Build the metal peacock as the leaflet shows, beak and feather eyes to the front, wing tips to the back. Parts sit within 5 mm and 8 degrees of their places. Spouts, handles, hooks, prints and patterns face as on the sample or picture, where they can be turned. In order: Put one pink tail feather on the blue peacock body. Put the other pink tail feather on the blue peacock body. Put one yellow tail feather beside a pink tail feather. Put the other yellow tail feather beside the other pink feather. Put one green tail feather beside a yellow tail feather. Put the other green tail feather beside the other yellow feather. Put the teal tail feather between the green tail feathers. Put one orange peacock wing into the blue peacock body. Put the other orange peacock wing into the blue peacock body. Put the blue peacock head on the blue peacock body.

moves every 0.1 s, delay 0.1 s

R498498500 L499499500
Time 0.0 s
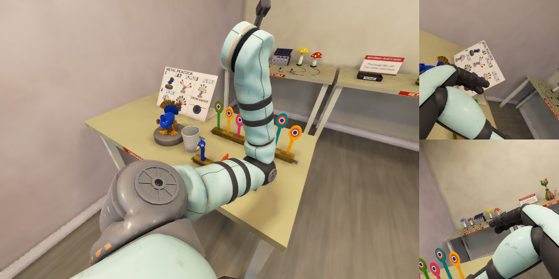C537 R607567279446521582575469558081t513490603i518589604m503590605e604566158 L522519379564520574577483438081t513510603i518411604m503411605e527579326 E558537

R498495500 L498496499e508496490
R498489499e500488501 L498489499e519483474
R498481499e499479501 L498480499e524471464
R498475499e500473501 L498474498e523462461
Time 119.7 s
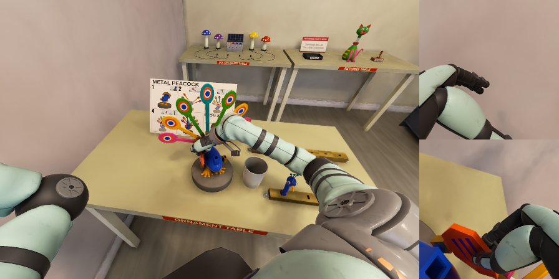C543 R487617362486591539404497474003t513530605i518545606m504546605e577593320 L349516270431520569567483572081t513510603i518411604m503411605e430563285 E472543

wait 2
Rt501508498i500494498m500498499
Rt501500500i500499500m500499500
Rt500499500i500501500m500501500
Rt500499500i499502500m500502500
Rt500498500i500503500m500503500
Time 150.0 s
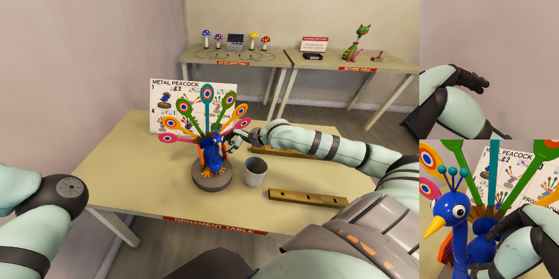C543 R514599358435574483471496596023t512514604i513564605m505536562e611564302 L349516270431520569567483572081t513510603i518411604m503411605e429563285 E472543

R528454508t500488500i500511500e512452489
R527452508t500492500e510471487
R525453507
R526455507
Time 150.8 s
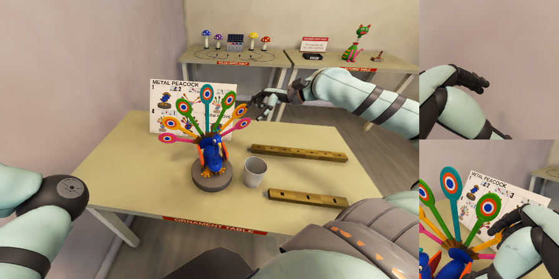C543 R533568365435574483471496596040t513503604i513575605m505536562e616550295 L349517270431520569567483572081t513510603i518411604m503411605e429564285 E472543

hold
hold
hold
hold
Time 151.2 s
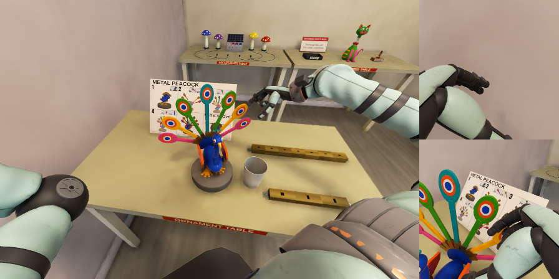C543 R534567365435574483471496596040t513503604i513575605m505536562e616550295 L349517270431520569567483572081t513510603i518411604m503411605e429564285 E472543

hold
hold
hold
hold
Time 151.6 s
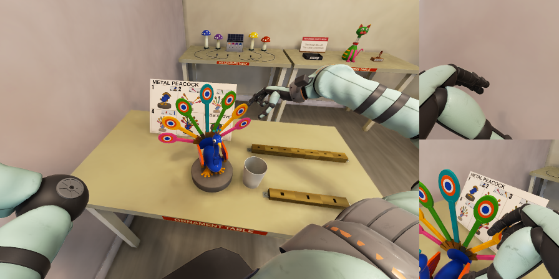C543 R534567365435574483471496596040t513503604i513575605m505536562e616550295 L349517270431520569567483572081t513510603i518411604m503411605e429564285 E472543

done
